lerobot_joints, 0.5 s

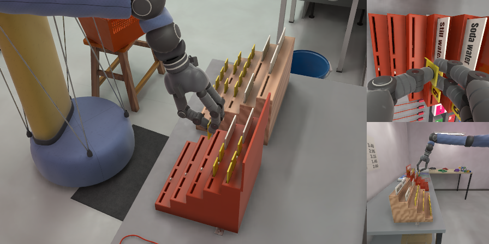R joints 112 74 -113 79 -69 0 106, 805 -788 223, 37 -6 -92, 91 -17 38, 0, tips 0 -2 172, 15 18 180, -15 17 180. Torso joints 731. Base. Camera 937 -1644 1054, -16 71 -69, 98 18 -4
{"j1.pos": 112.2, "j2.pos": 73.5, "j3.pos": -112.7, "j4.pos": 79.5, "j5.pos": -68.5, "j6.pos": 0.5, "j7.pos": 106.2, "grip.pos": 0, "thumb_x.pos": 0.0, "thumb_y.pos": -2.5, "thumb_z.pos": 172.2, "index_x.pos": 15.2, "index_y.pos": 18.2, "index_z.pos": 180.5, "middle_x.pos": -15.2, "middle_y.pos": 16.6, "middle_z.pos": 180.2, "t1.pos": 731.0, "forward.pos": 0.0, "left.pos": 0.0, "turn_left.pos": 0.0}

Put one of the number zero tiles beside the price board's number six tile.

{"j1.pos": 111.9, "j2.pos": 72.0, "j3.pos": -114.0, "j4.pos": 64.1, "j5.pos": -67.7, "j6.pos": 6.2, "j7.pos": 93.6, "grip.pos": 0, "thumb_x.pos": 0.0, "thumb_y.pos": 4.4, "thumb_z.pos": 168.6, "index_x.pos": 15.2, "index_y.pos": 11.6, "index_z.pos": 178.1, "middle_x.pos": -15.2, "middle_y.pos": 6.4, "middle_z.pos": 176.5, "t1.pos": 732.1, "forward.pos": 0.0, "left.pos": 0.0, "turn_left.pos": 0.0}
